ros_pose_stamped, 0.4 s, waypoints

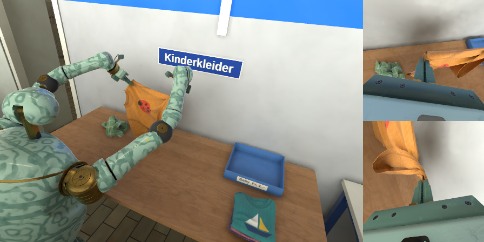R 732 -282 1214, 60 26 -76, 78 0 62, 2. L 727 59 1212, 62 -27 -73, -36 -93 4, 3. Base. Camera -220 -704 1665, 79 34 -51, 43 -90 6
right_pose: {position: {x: 0.7317, y: -0.2817, z: 1.2143}, orientation: {x: 0.630, y: 0.694, z: 0.319, w: 0.141}}
right_gripper: {position: 0.0025}
left_pose: {position: {x: 0.7272, y: 0.0588, z: 1.2116}, orientation: {x: 0.917, y: -0.164, z: 0.355, w: 0.083}}
left_gripper: {position: 0.0026}
base: {forward: 0.0000, left: 0.0000, turn_left: 0.000}

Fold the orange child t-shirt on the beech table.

right_pose: {position: {x: 0.7326, y: -0.2818, z: 1.2134}, orientation: {x: 0.630, y: 0.694, z: 0.319, w: 0.141}}
right_gripper: {position: 0.0000}
left_pose: {position: {x: 0.7285, y: 0.0588, z: 1.2108}, orientation: {x: 0.917, y: -0.164, z: 0.355, w: 0.083}}
left_gripper: {position: 0.0000}
base: {forward: 0.0001, left: 0.0001, turn_left: 0.000}
